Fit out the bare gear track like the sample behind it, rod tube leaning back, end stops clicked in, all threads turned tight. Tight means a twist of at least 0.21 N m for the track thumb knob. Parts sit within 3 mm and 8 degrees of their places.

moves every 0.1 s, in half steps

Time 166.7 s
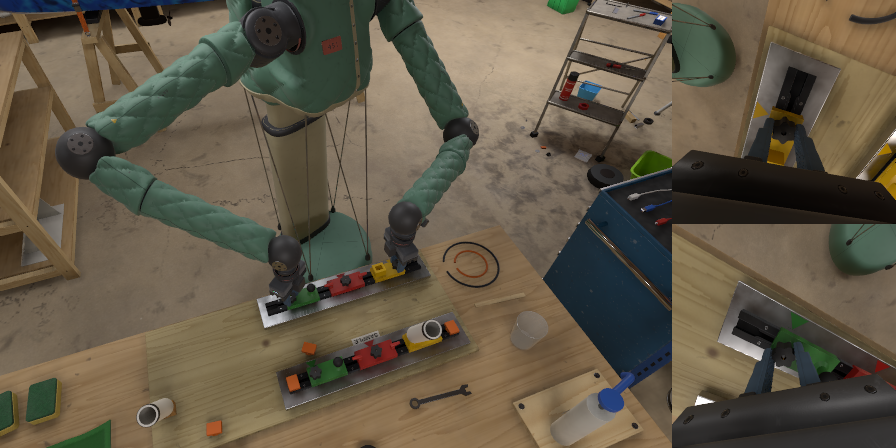C550 R466769403500600500549500587028e358658436 L544768430500600500542500409028e604730541

hold
R500496503500508500500 L500496503500508500500
R500496503500544500500 L500496503500546500500
R500496503500586500500 L500496503500588500500
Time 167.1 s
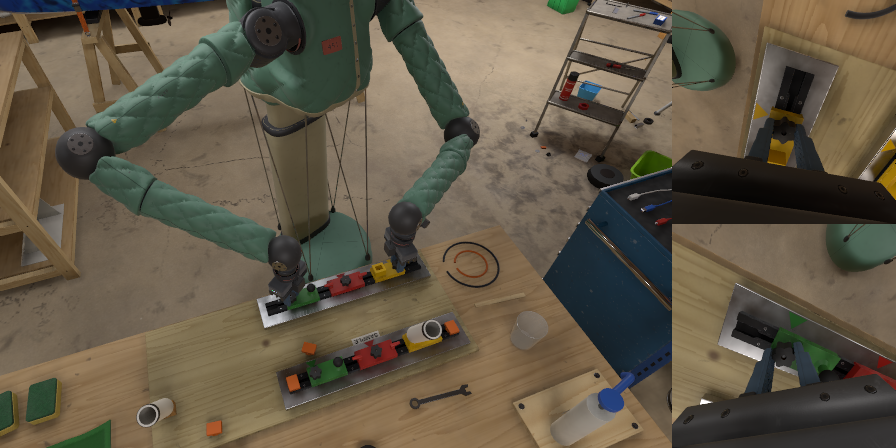C550 R466769403500600500558500581028e358658436 L544768430500600500531500405028e605728540

R500496503499610499500 L500496503500612500500
R501496504499612499500 L500496503499616499500
R501496504500616500500e507502493 L500496503499620499500
R500496503500612500500 L500496503500616500500
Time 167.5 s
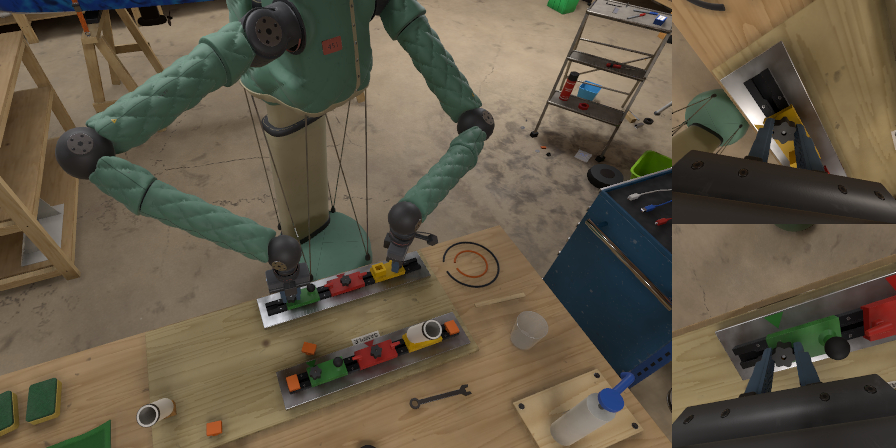C550 R466769403500600500599500515028e358657436 L544768430500600499452500412028e614716536

R500496503500612500500 L500496503500614500500
R500496503499612499500 L500496503500614500500
R500496503499614499500 L500496503500616500500e509456475
R500496503500614500500 L500496503500616500500
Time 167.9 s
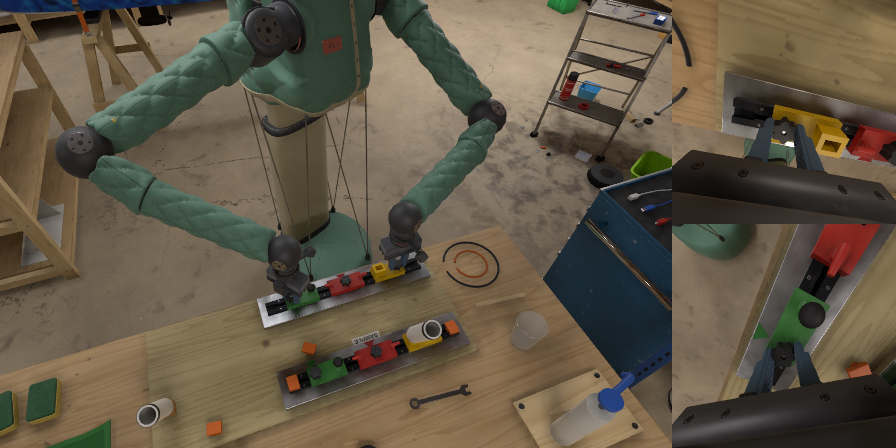C550 R466769403500600500580500439028e357657436 L544768430500600500403500475028e618706533

R500496503500614500500 L500496503500616500500
R500496503499616501500 L501496504500620500500
R500496503497612500500 L501496504500616500500
R500496503497616500500 L501496504499618499500
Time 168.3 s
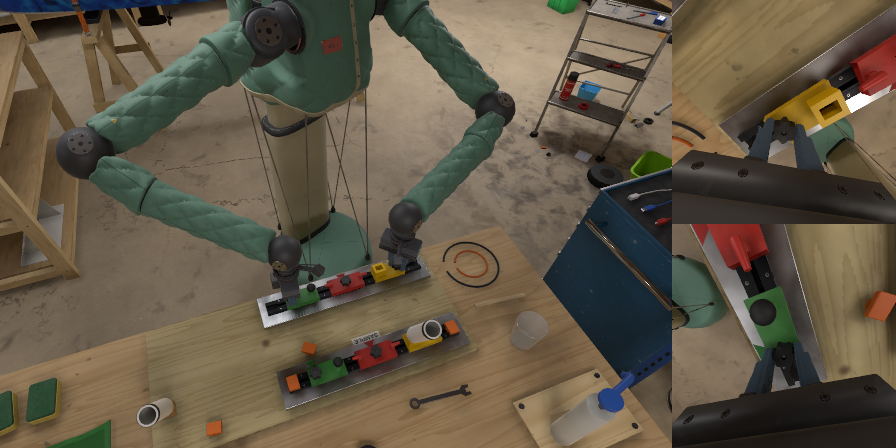C550 R466769403500600500522501402028e357657436 L544768430500600500411500545028e622696530

R499496501499616499500 L500496503499618499500
R499496501500612500500 L500496503500616500500
R500496500500614500500 L500496503501618499500
R501496501499614501500 L500496503501618499500
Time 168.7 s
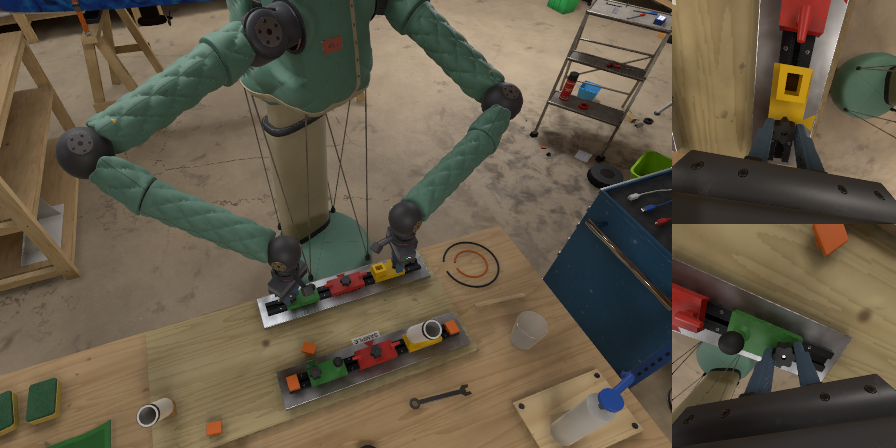C550 R466769403500600501436501423028e357658437 L544768430500600499484501599028e623687526

R501498501497614500500 L500496503500616500500e492476480
R501498501497616500500 L500496503500618500500
R501496501497614500500 L500496503500616500500
R500496503499614501500 L500496503500620500500
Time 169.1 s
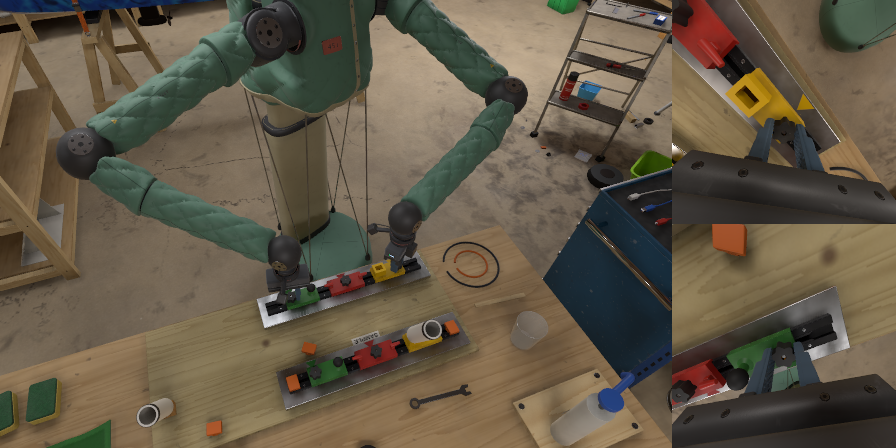C550 R466769403500600500401500483028e357658437 L544768430500600500553500584028e624681524

R500496503500614500500 L500496503500618500500
R500496503499616499500e509506494 L500496503499618499500
R500496503499614499500 L500496503499616499500
R500496503500612500500 L500496503500608500500
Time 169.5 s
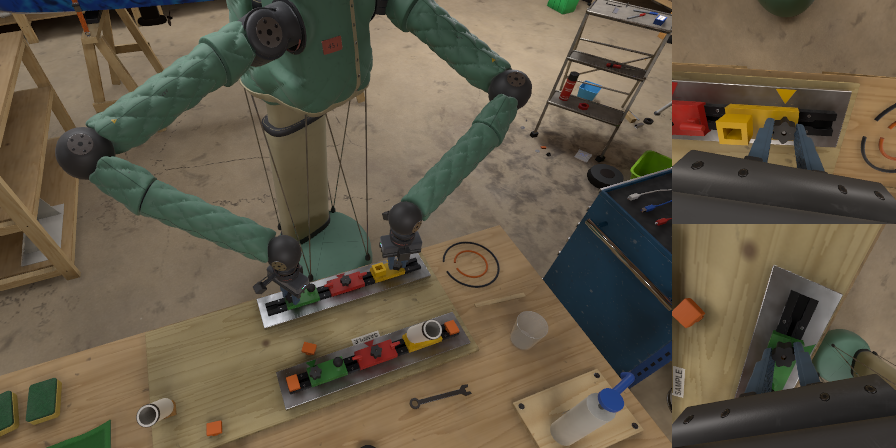C550 R466769403500600500427500568028e357658437 L544768430500600499600500507028e624675522

R500498503500612500500 L501496501500570500500
R500498503500606500500 L500496503500528500500
R500496503500568500500
hold
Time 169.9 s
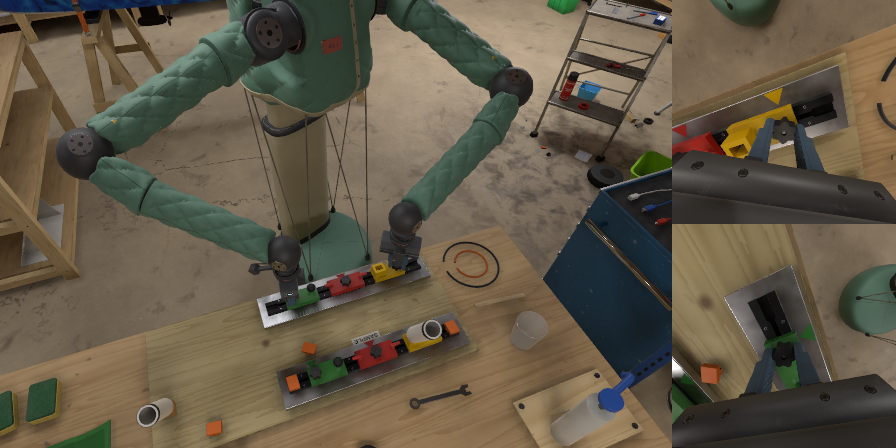C550 R466769403500600500486500599028e357658437 L544768430500600500597500476028e624673521

hold
hold
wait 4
R501494504499502501510 L500496503499500499510
hold
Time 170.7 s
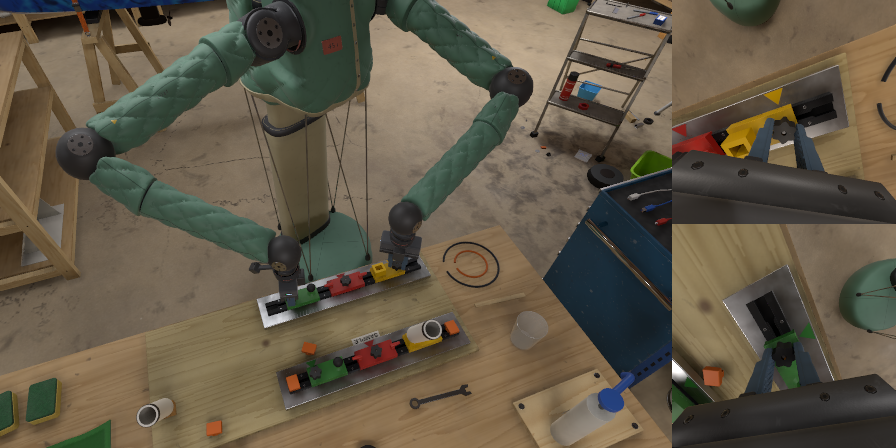C550 R466769403500600500488500599028e357658437 L544768430500600500597500476028e624672521

R501496504500500500500
hold
R499498501500476500500 L501498501500476500500
R500496503500434500500 L501498501500432500500
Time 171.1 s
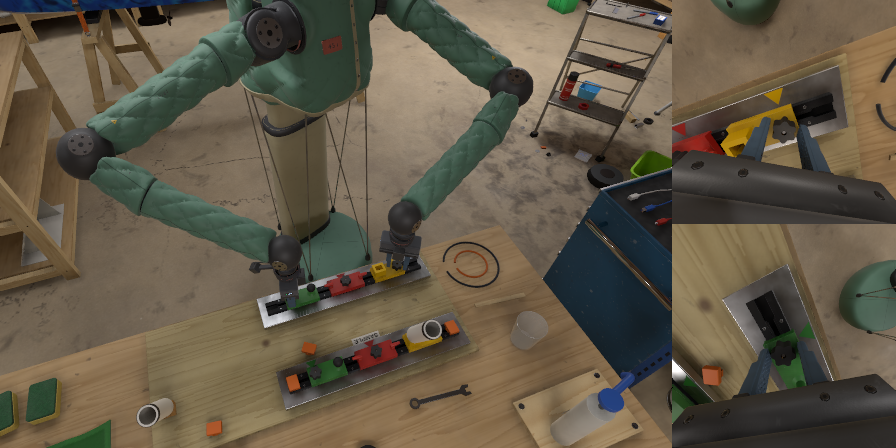C550 R466769403500600500483500598038e357658437 L544768430500600500598499481038e623673521

R500496503500400500500 L500498503500398500500
R500496503500388500500 L500498506499386501500
R500496503500388500500 L500498506499384501500
R500496503500388500500 L500496503500384500500e489542506
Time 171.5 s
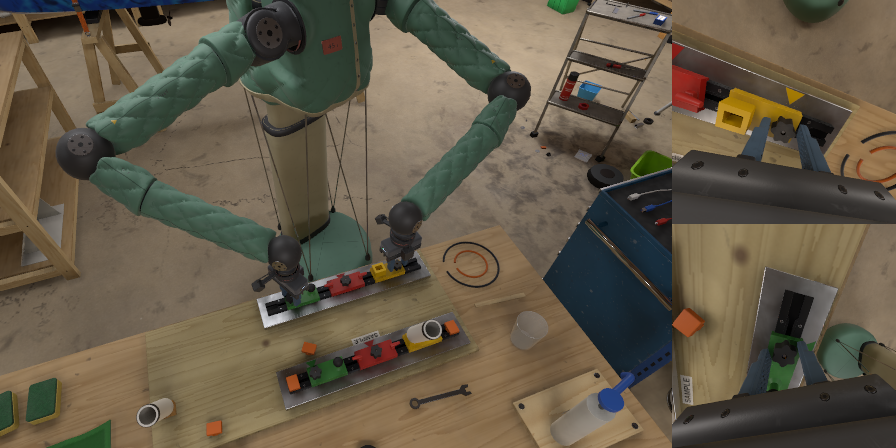C550 R466769403500600500420500561038e357658437 L544768430500600500584500555038e624678523

R500496503500386500500 L499498501500384500500
R499498504500386500500 L500498503500384500500
R499498504500386500500 L500496503499382501500
R500496503500388500500 L500496503499384499500
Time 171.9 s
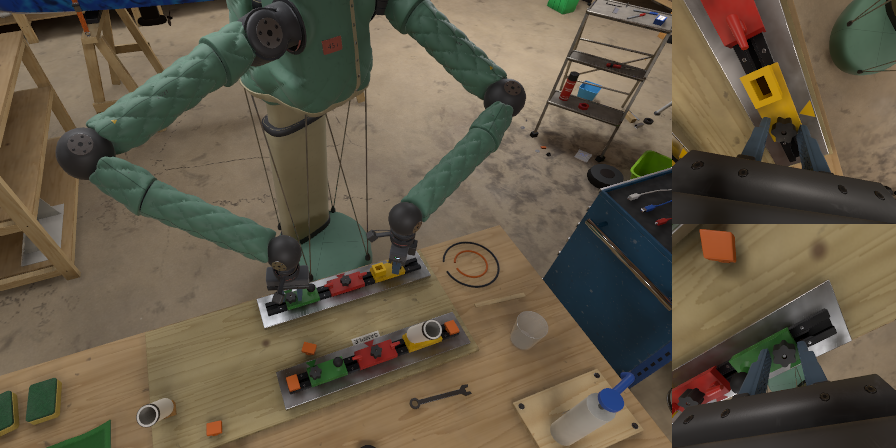C550 R466769403500600500401500485038e357658437 L544768430500600500517500599038e623685525

R500496503500386500500 L500496503500382500500
R500496503500388500500e511506492 L500498503500384500500
R500498503500386500500 L501498504499382501500
R501496501500384500500 L499498504499382499500
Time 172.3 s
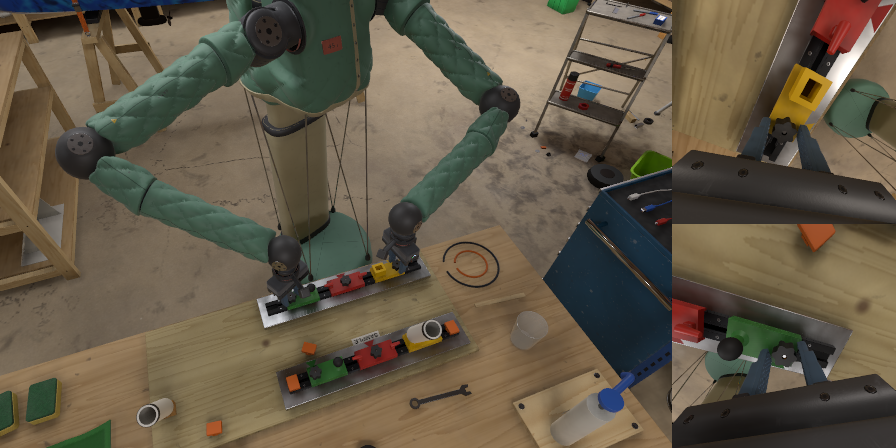C550 R466769403500600500443500418038e357657436 L544768430500600500438500578038e622693528

R500498506500386500500 L500498503500384500500e477550508
R500496503500386500500 L499496501500382500500
R500496503500386500500 L501498504500382500500
R500496503500386500500 L499496504499384499500
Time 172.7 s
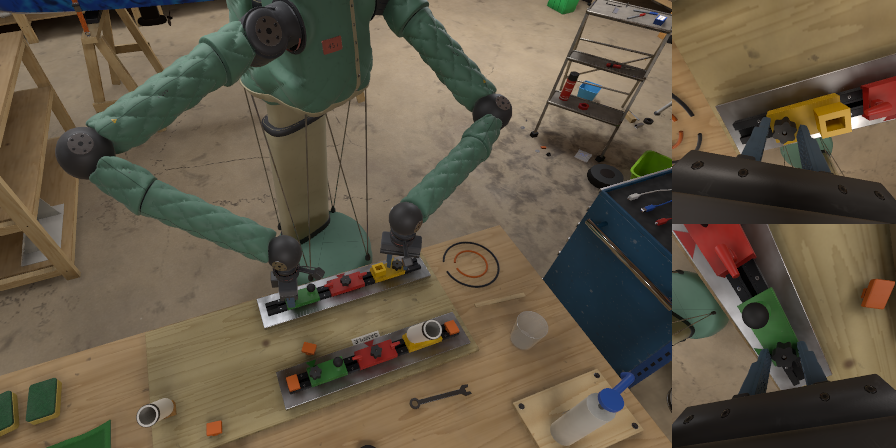C550 R466769403500600500520500402038e357657436 L544768430500600500400500507038e620702531

R500496503500386500500 L500498503499384499500
R500496503500388500500 L500498503500384500500
R500496503500386500500 L500498503500382500500
R500498503500388500500 L500498503499386499500
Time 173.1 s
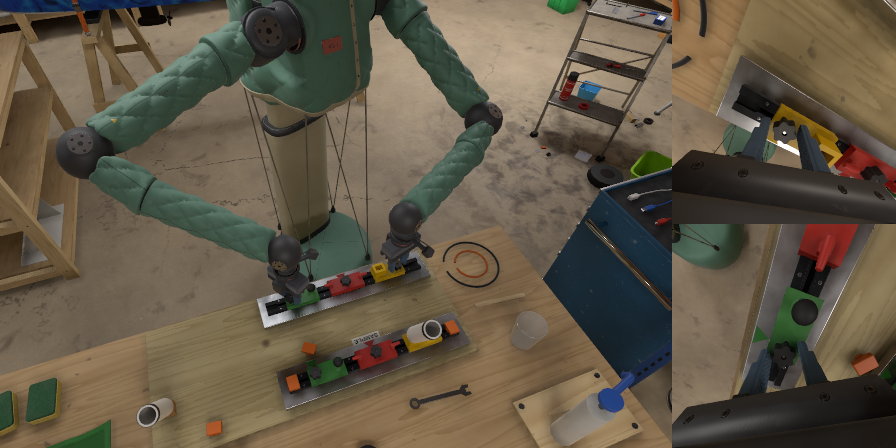C550 R466769403500600500578500438038e357657436 L544768430500600500420500439038e616711535

R500498503500384500500 L499498504499382499500e459558510
R500496503500386500500 L500496503499382501500
R500496503500388500500 L500498503499384501500
R500496503500386500500 L500496503500382500500
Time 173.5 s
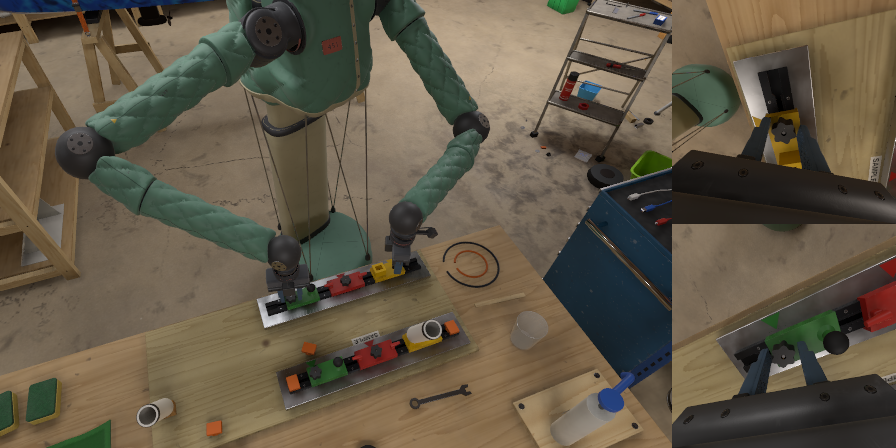C550 R466769403500600500597500524038e357657436 L544768430500600499502499400038e609723539

R500496503499386501500 L497498503500410500500
R500496503499384501500 L499496501500452500500
R500496503500412500500e511504492
R500498503500456500500 L503496503499498499500
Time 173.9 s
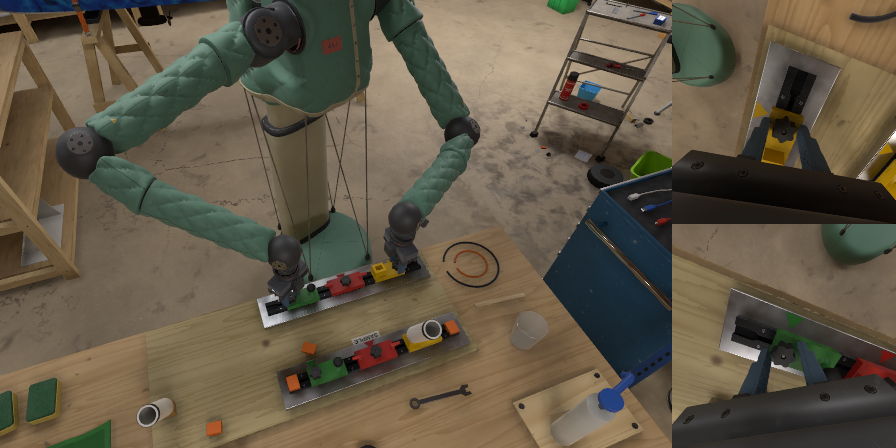C550 R466769403500600500555500584038e358657436 L544768430500600500542500409038e605729541

R501496501500486500500
L500498503500500500500
hold
hold
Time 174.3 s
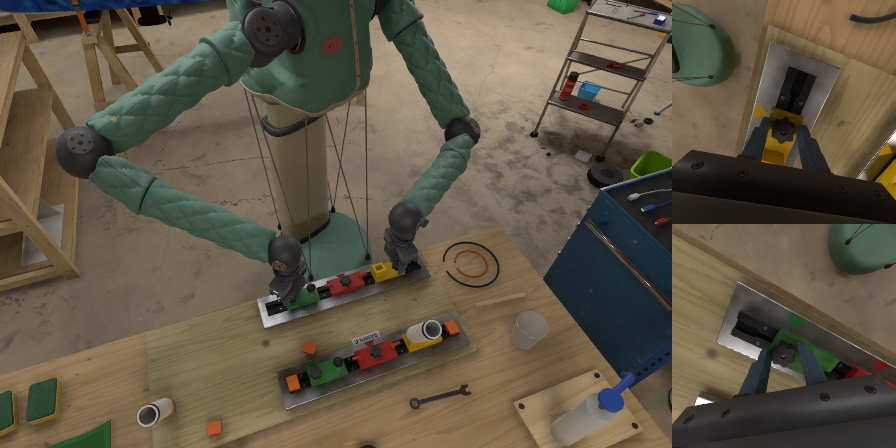C550 R466769403500600500549500587038e358657436 L544768430500600500542500409038e605729541

hold
R500496503500500500462 L500496503500500500462
hold
hold
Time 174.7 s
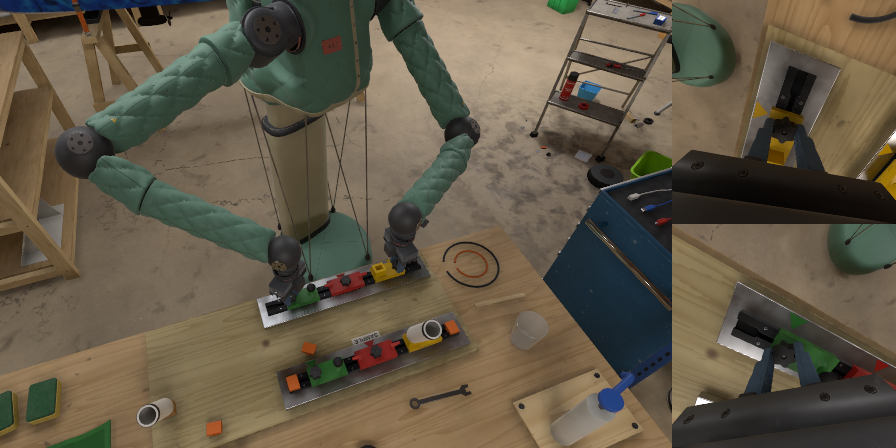C550 R466769403500600500549500587028e358657436 L544768430500600500542500409028e605728541

hold
R500496503500508500500 L500496506500508500500
R500496503499546501500 L500496506500546500500
R500496503499586501500 L500498503500588500500
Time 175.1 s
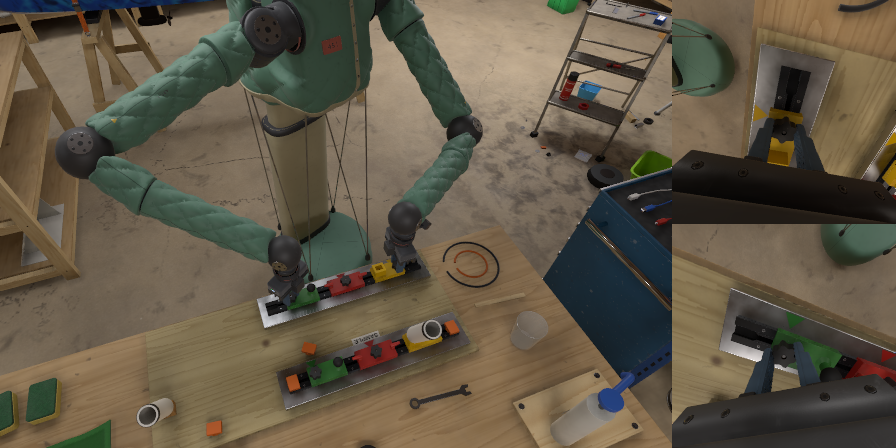C550 R466769403499600500566500575028e358657436 L544768430500600499523499403028e606727540

R500496503499608499500 L501496504500614500500
R500496503499614499500 L500496503500620500500
R500496503499616499500 L500498503499620499500
R500496503500616500500 L500498503500618500500
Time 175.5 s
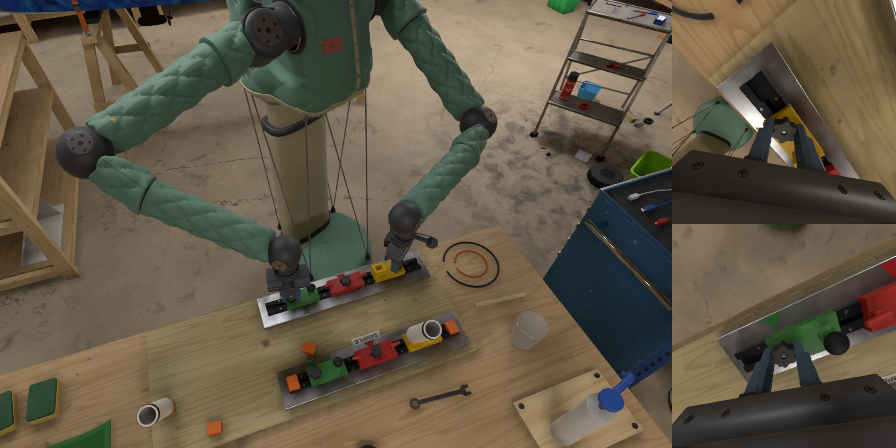C550 R466769403500600500600500505028e358657436 L544768430500600499444499417028e614715536

R500496503500612500500 L501498504500614500500
R500496503500614500500 L501498504501618499500e512454475
R500496503499612499500 L501498504500616497500
R500496503499612499500 L500498503499616499500
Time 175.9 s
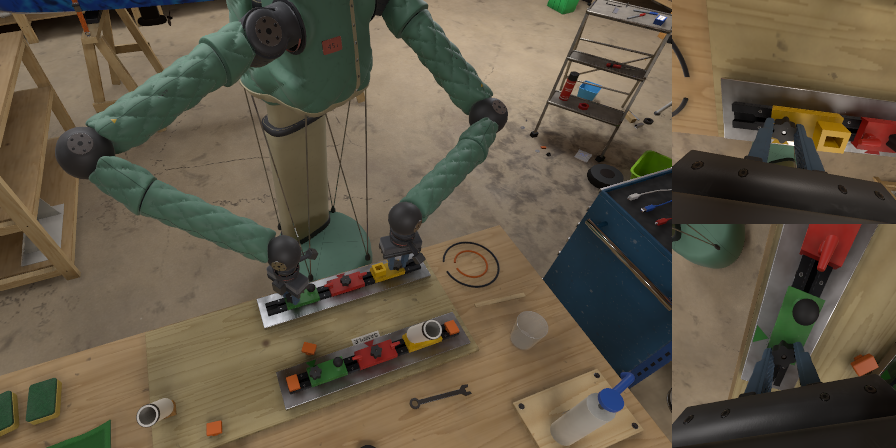C550 R466769403500600500573500431028e357658436 L544768430500600500401500486028e619705533

R500496503500614500500 L500498503500618500500
R500498503500614500500 L500498503500618500500
R500498503499612501500 L500498503499616499500
R500496503499614501500 L500498503499616499500
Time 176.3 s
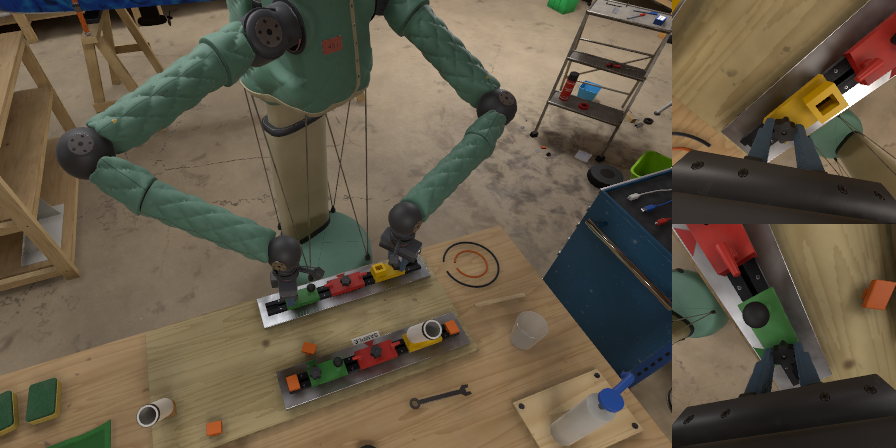C550 R466769403500600500501500400028e357658436 L544768430500600500423500564028e622696529

R500496503500614500500 L500498503499618499500
R500496503499612499500e509506494 L501498501500618500500
R500496503497614500500 L503498503500618500500
R501496504499616501500 L501498504500618500500
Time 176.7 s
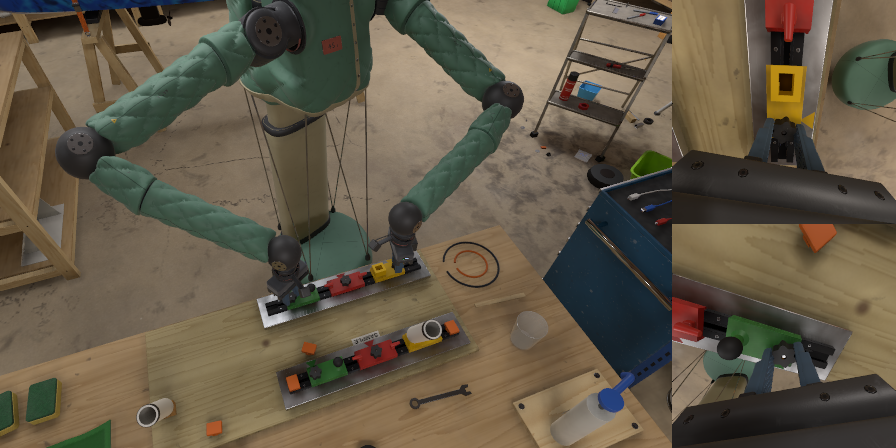C550 R466769403500600500428500430028e357658436 L544769430500600500496500600028e623687526

R500496503500614500500 L501498504499616499500
R500496503499612499500 L500498503500616500500
R500498503499612499500 L500498503501616499500
R500498503500612500500 L500498503500616500500e489482483
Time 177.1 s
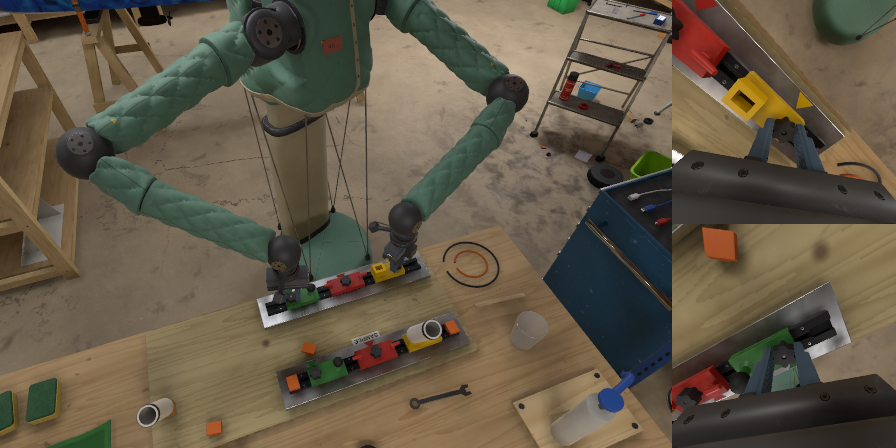C550 R466769403500600500400500503028e357658437 L544769430500600500570500571028e624680523

R500496503500616500500 L500498503500620500500
R500496503500614500500 L501498504500618500500
R500496503500614500500 L500498503500618500500
R500498503500614500500 L500498503499610499500
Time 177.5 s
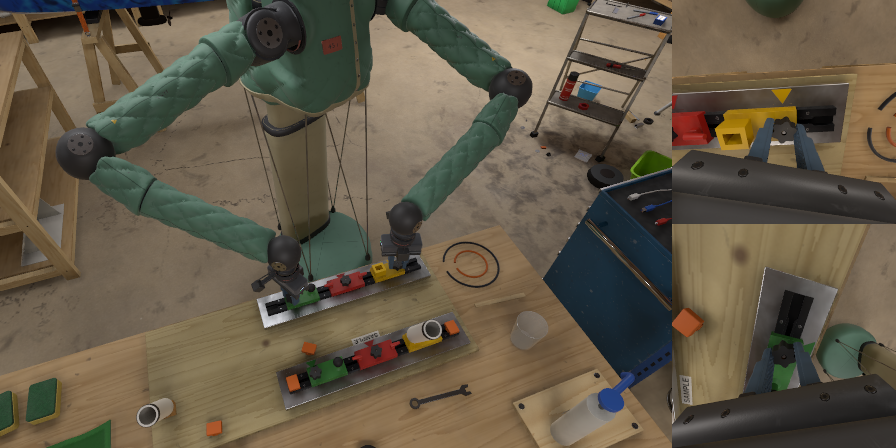C550 R466769403500600500433500575028e357658437 L544769430500600500600500495028e624674521

R500498503499612501500 L500498503500570500500
R500498503499606501500
R500498503500570500500 L500498503500504500500
R500498503500530500500
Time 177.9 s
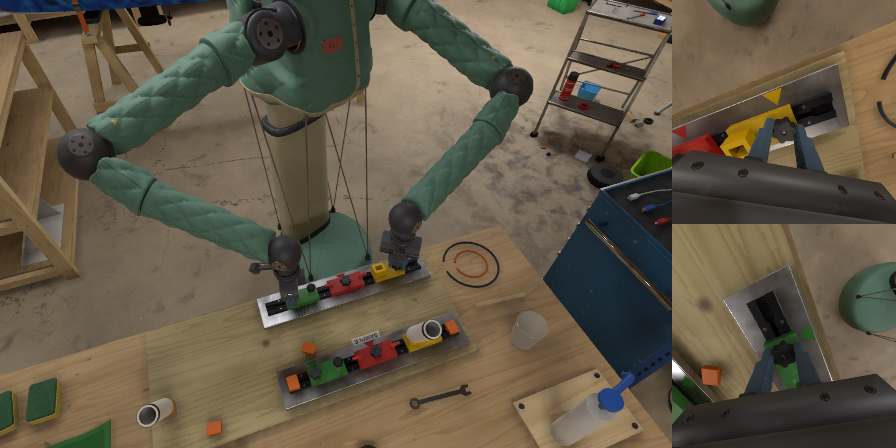C550 R466769403500600500487500599028e357659437 L544769430500600500597500474028e623672521

L500498503500500500500
hold
hold
R500498503500498500510 L500498503500498500510
hold
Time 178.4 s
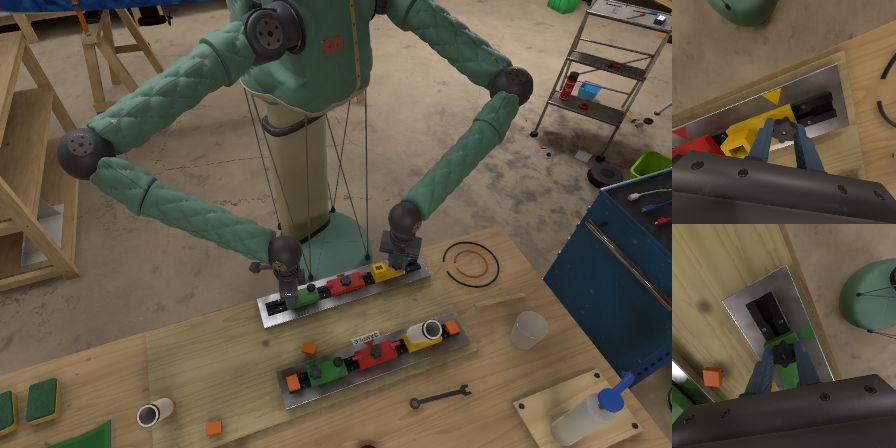C550 R466769403500600500488500599028e357659437 L544769430500600500596500474034e623672520

hold
hold
R500494503500494500500 L500494503500492500500
R500494503500458500500 L500494503500454500500
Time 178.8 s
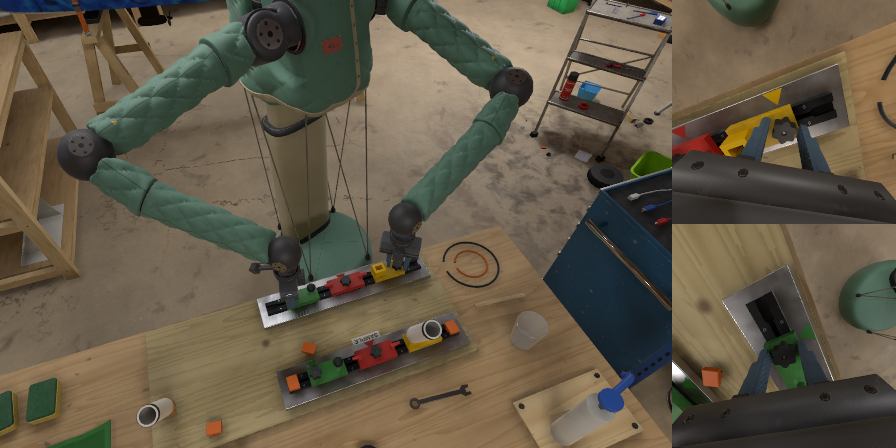C550 R466769403500600501486499599038e357659437 L544769430500600500597500476038e623672521

R500496503500418500500e507504493 L500496503500412500500
R501498504500396500500 L501498504499388501500
R501496501499392499500 L500498506499384501500
R501496504500390500500 L500496503500382500500
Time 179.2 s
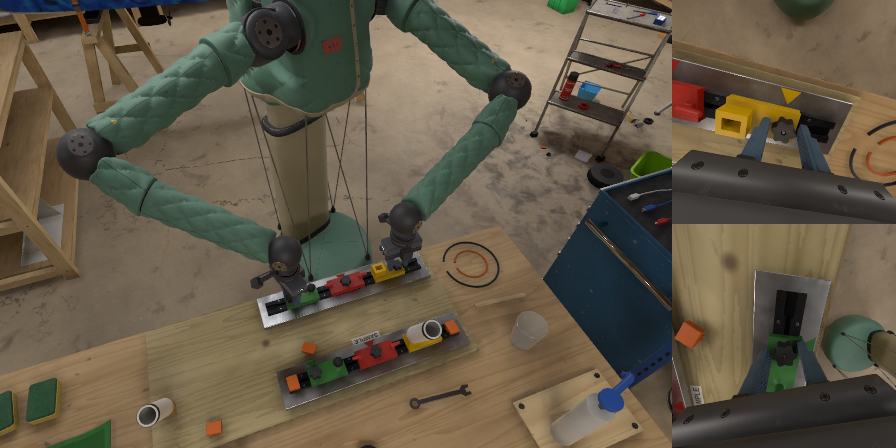C550 R467769403500600500429500570038e357658436 L544769430500600500590500544038e624677523

R499496504500390500500 L497496503500382500500
R499498504500390500500 L497498503500382500500e486544506
R499498501500390500500 L500498503499382499500
R500496503500390500500 L500498503500382500500
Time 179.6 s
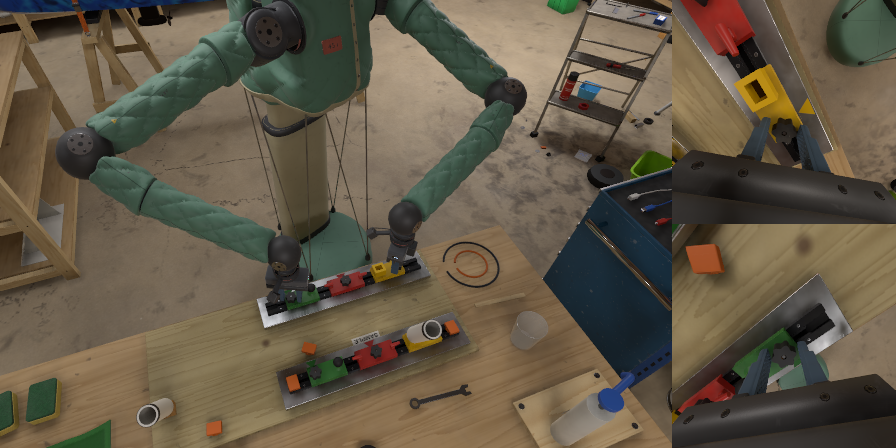C550 R466769403500600500400500500038e357658436 L543768430500600500527500596038e623684525

R501496504500390500500 L501498504500382500500
R500496503500390500500 L501498504499382501500
R500496503500392500500 L500496503499384499500
R500496503500392500500 L500496503500382500500
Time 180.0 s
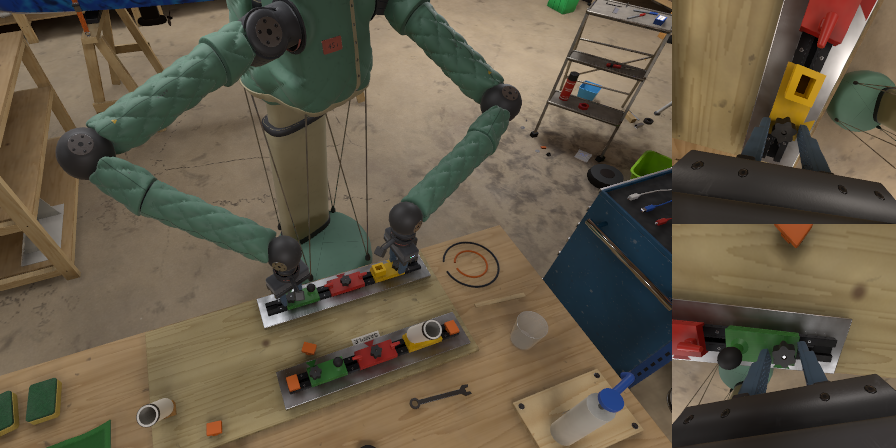C550 R466769403500600500429500430038e357658436 L544769430500600500447500585038e623691528

R500496503500392500500 L499496501500384500500
R500498503500392500500 L500498503500384500500
R500498503500390500500 L500498503499382499500e477552508
R500496503500390500500 L501498504499382499500
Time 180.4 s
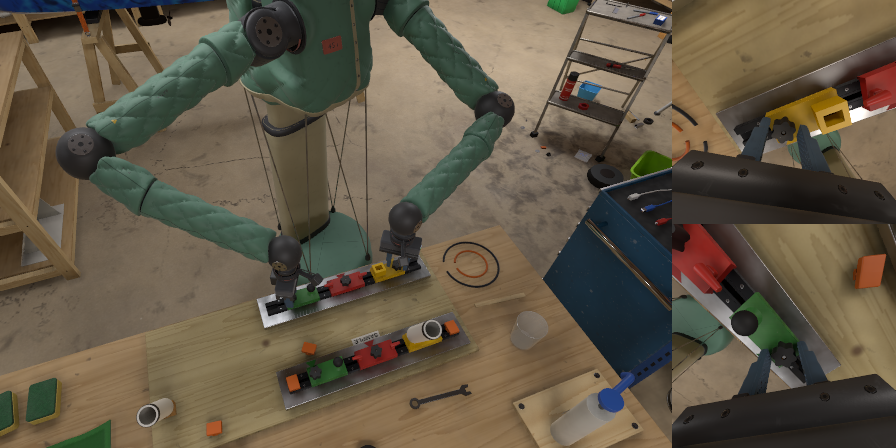C550 R466769403500600500488500401038e357658436 L544768430500600500404500528038e621700531

R500496503500390500500 L499498504500382500500
R500496503500390500500e510506493 L499496501500382500500
R500498503500392500500 L499498504500384500500
R501494501500392500500 L500496503499384499500
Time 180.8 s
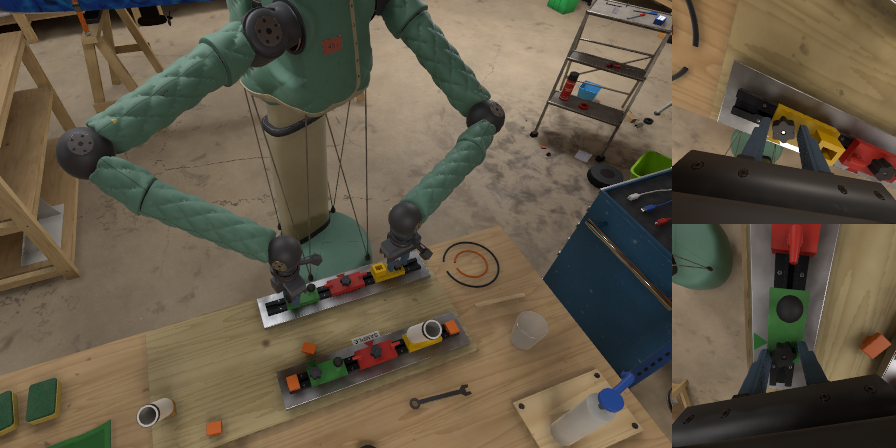C550 R466769403500600500568500426038e357657436 L544768430500600500420500440038e617709534

R500496503500390500500 L500498503499382499500
R500496503500392500500 L500498503500384500500
R500496503500390500500 L500498503500382500500e456558512
R500496503500390500500 L500498503500382500500
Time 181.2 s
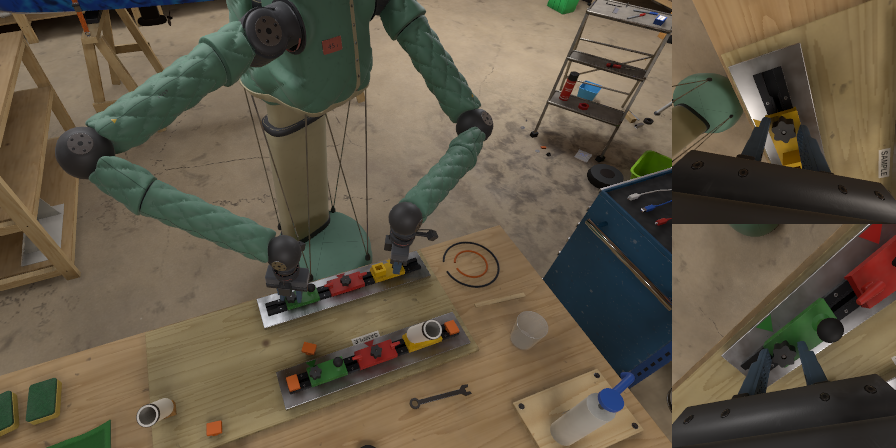C550 R466769403500600500600500496038e357657436 L544768430500600500492500400038e611720538

R500496503500400500500 L499498504499392499500
R500496503500436500500 L500496503499430499500
R500498503500472500500
hold
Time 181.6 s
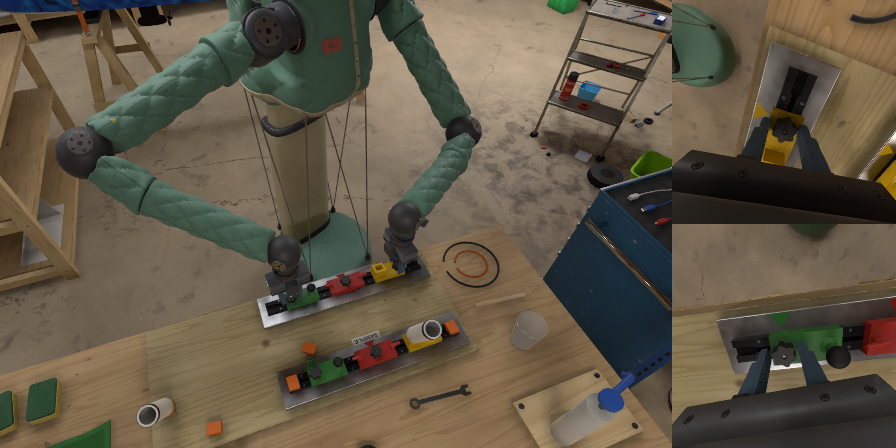C550 R466769403500600500590500543038e357657436 L544768430500600500543500410038e606728540

L500498503500500500500
hold
hold
R501496504499500501462 L500496503500500500462
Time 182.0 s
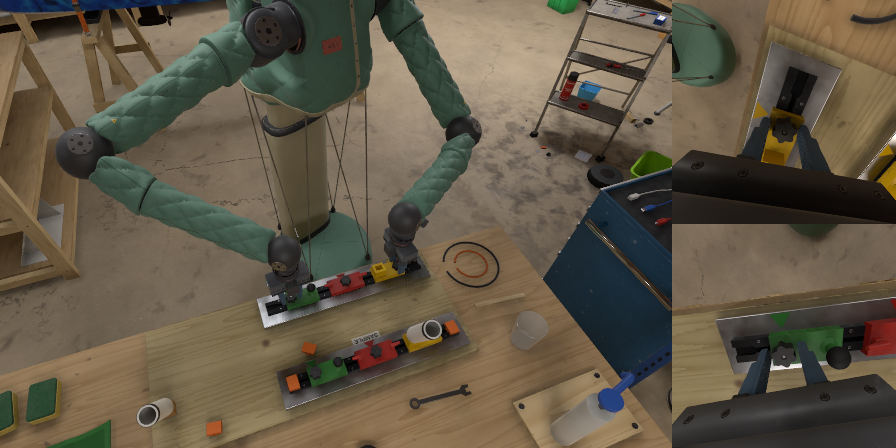C550 R466769403500600500590500543038e357657436 L544769430500600500543500410038e606728540

hold
R501494501500500500500
L500496503
R500496503500508500500 L500496503499508501500
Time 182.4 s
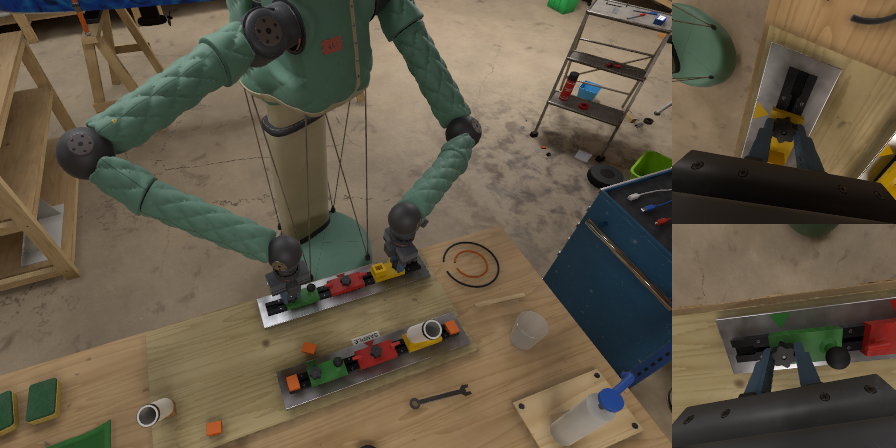C550 R466769403500600500590500543028e358658436 L544769430500600500543500410028e606728540

R500496503500546500500 L500496503499546501500
R500496503499586499500 L501496501500588500500
R500496503497608500500 L501496504500612497500
R500496503499612501500 L500496503499618499500
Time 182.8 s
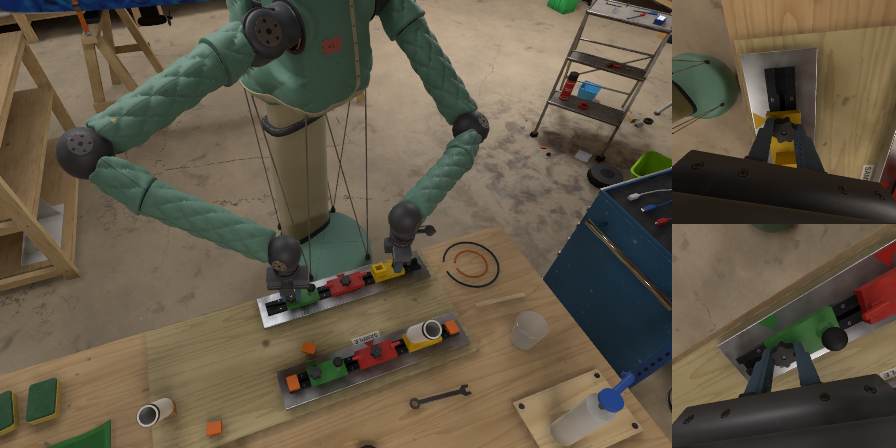C550 R466769403500600500600500494028e357658436 L544769430500600500493500400028e611720538

R500496503500612500500e510508493 L500496503500618500500
R500496503499614499500 L500496503500618500500
R500496503499612499500 L501496504500614500500
R500496503499612499500 L501496504500616500500
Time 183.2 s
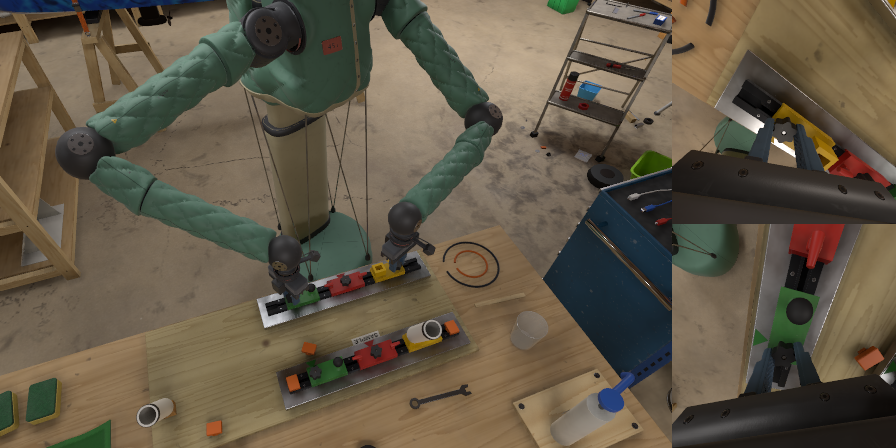C550 R466769403500600500565500424028e357658436 L544769430500600500421500439028e617709534

R500496503500612500500 L500496503500616500500
R500496503499616501500 L500496503500618500500
R500496503499614501500 L500496503500616500500
R500496503499614499500 L500496503500618500500
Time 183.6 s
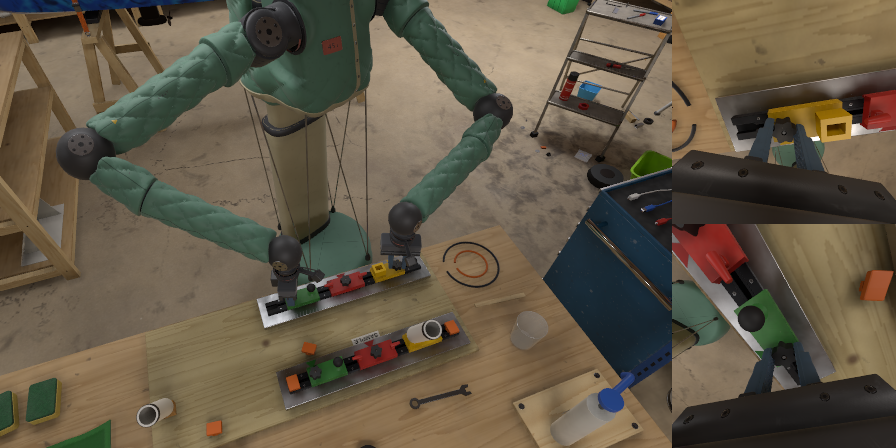C550 R466769403500600500491500400028e357658436 L544769430500600500401500516028e621699530

R500494503499614499500 L500496503500618500500e499464479
R500494503500614500500 L500496503500618500500
R500494503499614501500 L500496503500618500500
R500494503499612501500 L501496504500616500500
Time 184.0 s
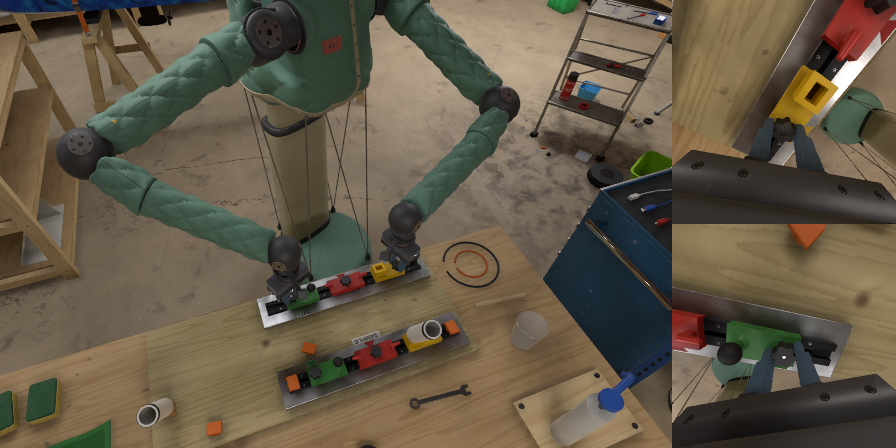C550 R466769403500600500422500437028e357658437 L544769430500600500446500584028e623691527

R500494503499614501500 L501496504499616499500
R500494503500612500500 L501494504499614499500
R500494503500616500500 L501494504500618500500
R500496503500614500500e510508493 L500494503500618500500
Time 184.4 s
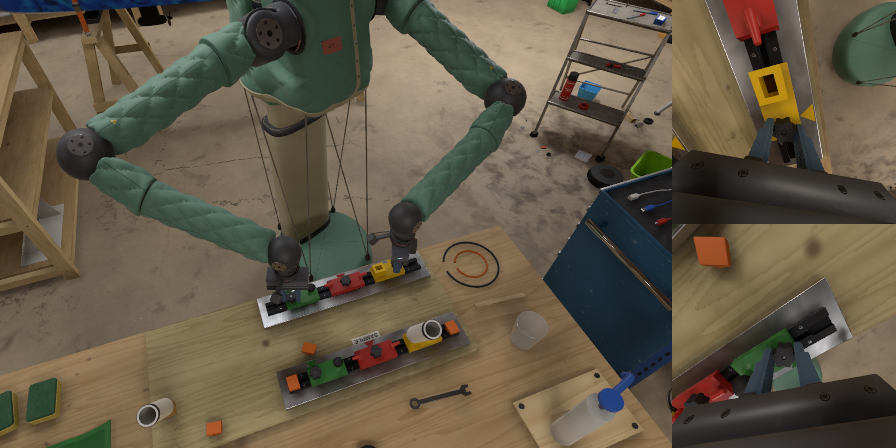C550 R466769403500600500401500511028e357658437 L544769430500600500524500597028e624683525

R500496503499618501500 L501494504499620499500
R501494504499610501500 L501494504499618499500
R501496504500574500500 L501494504500618497500
L501494504501620499500
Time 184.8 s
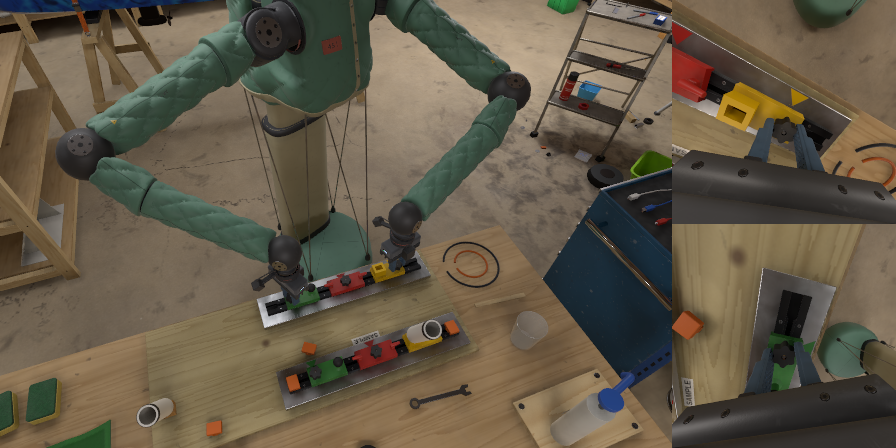C550 R466769403500600500431500572028e357658437 L544769430500600499587500548029e624676522

R500496503 L501494504501622499500
L501494501500614500500
L500494503500574500500
L501494504
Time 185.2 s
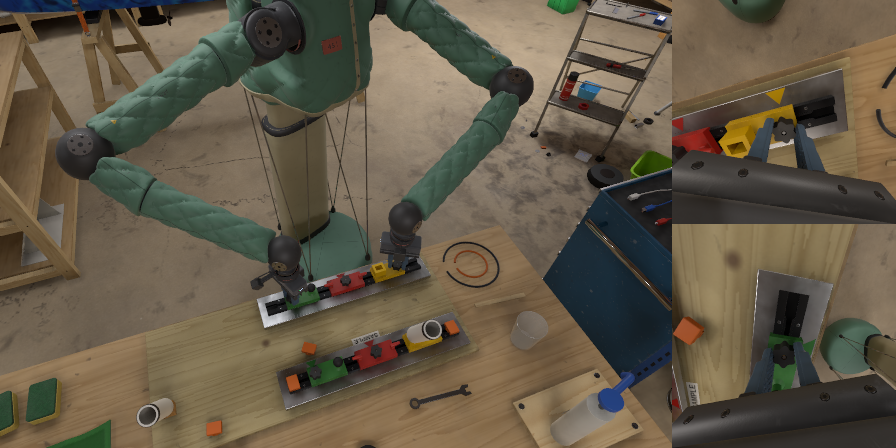C550 R466769403500600500433500574028e357658437 L543769430500600500598500479029e624672521

hold
L503496503499504499500
hold
hold
